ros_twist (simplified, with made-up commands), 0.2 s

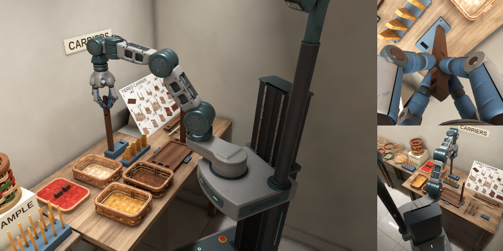R 436 -458 1091, 0 0 -100, 60 -80 0, 22, tips 0 -21 156, 12 0 157, 0 20 157, -13 0 157. Base. Camera 631 763 1646, -39 -78 -49, -90 44 2

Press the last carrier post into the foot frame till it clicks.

twist: {linear: {x: 0.000, y: 0.008, z: 0.133}, angular: {x: 0.00, y: 0.00, z: 0.00}}
gripper: {position: 0.006}
thumb: {thumb_x: 0.000, thumb_y: 0.045, thumb_z: -0.034}
index: {index_x: -0.054, index_y: 0.000, index_z: -0.069}
middle: {middle_x: 0.000, middle_y: -0.056, middle_z: -0.062}
ring: {ring_x: 0.055, ring_y: 0.000, ring_z: -0.067}
cmd_vel: {linear: {x: 0.000, y: 0.000}, angular: {z: 0.00}}
